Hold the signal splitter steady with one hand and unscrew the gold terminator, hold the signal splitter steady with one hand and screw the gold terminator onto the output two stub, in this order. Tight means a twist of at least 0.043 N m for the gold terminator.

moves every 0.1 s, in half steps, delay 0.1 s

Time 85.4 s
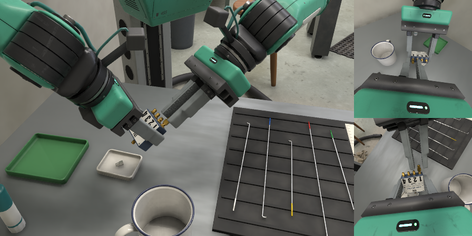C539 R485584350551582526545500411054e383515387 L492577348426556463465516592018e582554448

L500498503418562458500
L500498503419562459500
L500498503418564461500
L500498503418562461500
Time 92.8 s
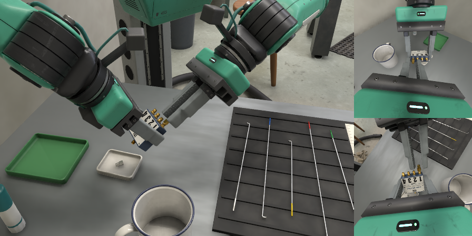C539 R485584350551582526545500411054e383515387 L492577348426557463479533592018e581557448

L500496503416562459500
L500498503416564459500
L500498503416564459500
L500498503416564459500
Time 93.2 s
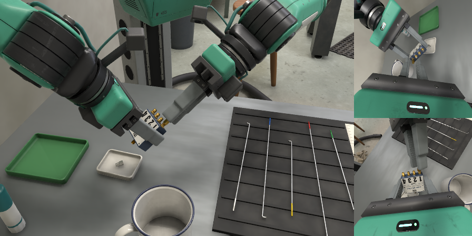C539 R485584350551582526545500411054e383515387 L492577348427557463534578552018e580559448

L499498504416562459500
L500498503416562459500
L502496504418564458500
L500498503418564458500
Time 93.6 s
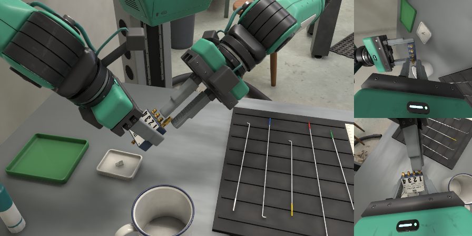C539 R485584350551582526545500411054e383515387 L492577348427557462565575487018e579560448

L500498503416564459500
L500498503416564459500
L500496503416564459500
L499496504416564459500
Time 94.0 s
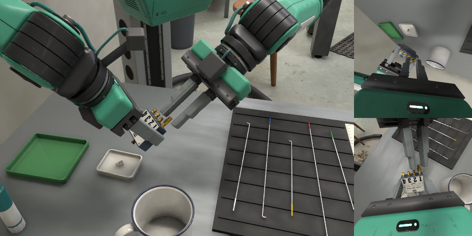C539 R485584350551582526545500411054e383515387 L492577348427557463559525423018e578562448

L499498504416564459500
L500498503418564458500
L500498503418564458500
L502498504416564459500
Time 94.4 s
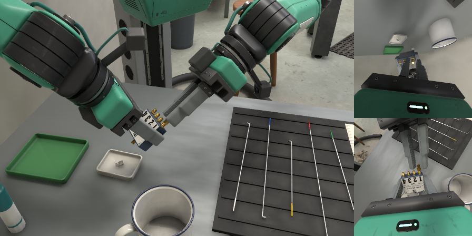C539 R485584350551582526545500411054e383515387 L492577348427557463507452413018e578563448

L502498504418564461500
L502496504416564459500
L500496503416564459500
L500498503416564459500
